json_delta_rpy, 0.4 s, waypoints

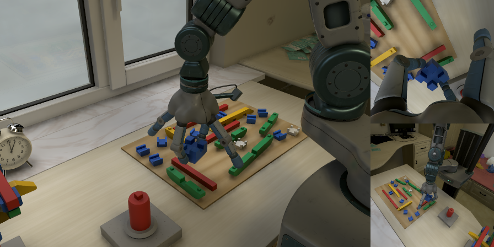R 445 94 103, 0 0 -100, -25 97 0, 49, tips 0 -34 157, 117 0 144, 0 34 158, -117 0 144. Base. Camera -33 565 568, 63 -59 -51, -68 -73 1

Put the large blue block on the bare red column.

{"arm": {"position": {"x": -32.2, "y": 116.0, "z": 67.5}, "rotation": {"roll": -0.1, "pitch": -0.1, "yaw": -10.9}, "grip": 0.21, "thumb": {"thumb_x": 0.0, "thumb_y": 2.4, "thumb_z": -0.6}, "index": {"index_x": -0.3, "index_y": 0.0, "index_z": 0.3}, "middle": {"middle_x": 0.0, "middle_y": -3.7, "middle_z": -0.9}, "ring": {"ring_x": 0.4, "ring_y": 0.0, "ring_z": 0.3}}}
